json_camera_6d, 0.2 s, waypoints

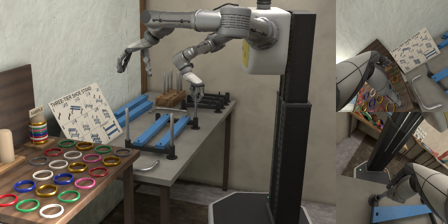R 154 -68 2309, -2 96 29, 72 22 -66, 6, tips 16 37 134, 26 57 135, 6 62 135, -11 47 60. L -129 -165 1733, -7 94 33, 95 16 -27, 104, tips 9 10 133, 25 -112 135, 6 -113 135, -11 -113 131. Base. Camera 809, 0 -95 -31
{"right": {"position": [0.154, -0.068, 2.309], "rotation": [0.693, -0.199, 0.693, 0.721, 0.215, -0.659], "gripper": 0.006, "thumb": [0.016, 0.037, 0.134], "index": [0.026, 0.057, 0.135], "middle": [0.006, 0.062, 0.135], "ring": [-0.011, 0.047, 0.060]}, "left": {"position": [-0.129, -0.165, 1.733], "rotation": [0.311, -0.293, 0.904, 0.948, 0.163, -0.274], "gripper": 0.104, "thumb": [0.009, 0.010, 0.133], "index": [0.025, -0.112, 0.135], "middle": [0.006, -0.113, 0.135], "ring": [-0.011, -0.113, 0.131]}, "base": [0.000, 0.000, 0.000]}

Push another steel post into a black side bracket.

{"right": {"position": [0.154, -0.068, 2.309], "rotation": [0.693, -0.199, 0.693, 0.721, 0.215, -0.659], "gripper": 0.000, "thumb": [0.012, 0.048, 0.131], "index": [0.025, 0.056, 0.135], "middle": [0.006, 0.053, 0.131], "ring": [-0.011, 0.047, 0.060]}, "left": {"position": [-0.129, -0.165, 1.733], "rotation": [0.311, -0.293, 0.904, 0.948, 0.162, -0.274], "gripper": 0.104, "thumb": [0.009, 0.010, 0.133], "index": [0.025, -0.112, 0.135], "middle": [0.006, -0.113, 0.135], "ring": [-0.011, -0.113, 0.131]}, "base": [0.000, 0.000, 0.000]}
